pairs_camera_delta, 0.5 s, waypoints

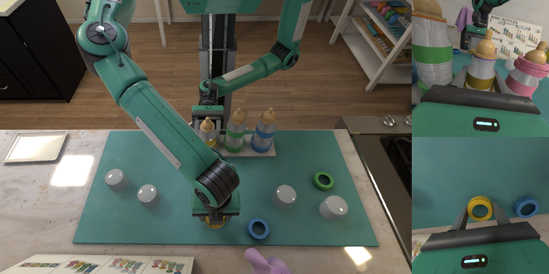R 25 215 617, 2 60 80, 100 -2 -1, 57. L 5 -1 750, -2 82 -57, -100 -1 3, 58. Base. Camera 668, -2 -60 -80

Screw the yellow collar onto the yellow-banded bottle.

R: position x=-7 y=-91 z=-2 rotation rx=-0.3 ry=-11.8 rz=-15.7 grip=-10 | L: position x=+0 y=+0 z=+0 grip=-8 | base forward=+0 left=+0 turn_left=+0.0
